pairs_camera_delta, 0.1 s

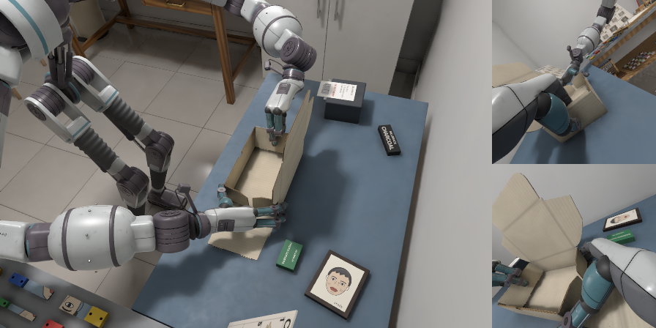R 19 90 1020, 36 -36 86, 92 29 -27, 119, tips 22 -32 141, 30 146 143, 6 147 143. L 96 -81 1129, 3 89 45, 41 -42 81, 6, tips 22 -41 154, 23 -81 155, 9 -54 91. Base. Camera 881, -8 -63 -78

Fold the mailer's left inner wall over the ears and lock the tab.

R: position x=+0 y=+0 z=+1 rotation rx=+0.0 ry=-0.1 rz=+0.1 thumb thumb_x=+1 thumb_y=+1 thumb_z=+0 index index_x=+0 index_y=-1 index_z=+1 middle middle_x=+0 middle_y=+0 middle_z=+0 | L: position x=+1 y=+6 z=+6 rotation rx=+0.7 ry=+0.1 rz=-0.1 grip=-6 thumb thumb_x=+0 thumb_y=-5 thumb_z=-2 index index_x=+1 index_y=+9 index_z=-2 middle middle_x=+0 middle_y=+0 middle_z=-2 | base forward=+0 left=+0 turn_left=+0.0
